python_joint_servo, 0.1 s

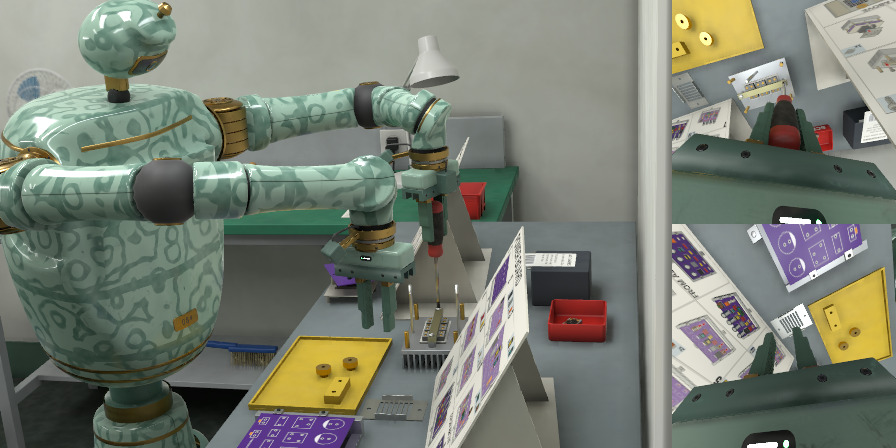R joints 103 2 -104 63 -108 98 -65, 545 6 174, -1 -1 -100, -100 -7 1, 25. L joints 95 63 -84 107 128 -116 -105, 461 331 207, 1 1 -100, 13 99 1, 29. Torso joints 336. Base. Camera 1336 -1172 754, -56 78 -29, 82 56 -8
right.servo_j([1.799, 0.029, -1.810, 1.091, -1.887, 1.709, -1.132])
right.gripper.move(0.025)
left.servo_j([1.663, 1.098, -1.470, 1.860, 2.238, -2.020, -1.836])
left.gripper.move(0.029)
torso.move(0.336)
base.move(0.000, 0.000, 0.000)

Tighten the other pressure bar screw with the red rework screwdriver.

right.servo_j([1.799, 0.028, -1.810, 1.091, -1.887, 1.710, -1.133])
left.servo_j([1.584, 1.097, -1.377, 1.854, 2.246, -2.060, -2.355])
left.gripper.move(0.019)
